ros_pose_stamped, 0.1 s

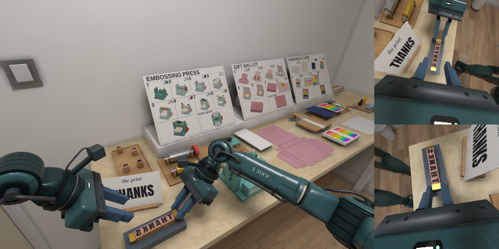R 444 -37 55, -24 61 -75, 94 35 -1, 21. L 401 88 151, 22 -60 -77, -94 -35 0, 40. Base. Camera 118 -13 517, 86 -13 -49, -15 -99 0
right_pose: {position: {x: 0.4444, y: -0.0365, z: 0.0546}, orientation: {x: -0.534, y: -0.769, z: -0.196, w: 0.291}}
right_gripper: {position: 0.0209}
left_pose: {position: {x: 0.4011, y: 0.0881, z: 0.1514}, orientation: {x: 0.772, y: -0.537, z: 0.278, w: 0.194}}
left_gripper: {position: 0.0400}
base: {forward: 0.0000, left: 0.0000, turn_left: 0.000}

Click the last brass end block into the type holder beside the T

right_pose: {position: {x: 0.4454, y: -0.0367, z: 0.0456}, orientation: {x: -0.535, y: -0.769, z: -0.195, w: 0.290}}
right_gripper: {position: 0.0119}
left_pose: {position: {x: 0.4017, y: 0.0882, z: 0.1509}, orientation: {x: 0.773, y: -0.537, z: 0.278, w: 0.194}}
base: {forward: 0.0001, left: 0.0002, turn_left: 0.000}
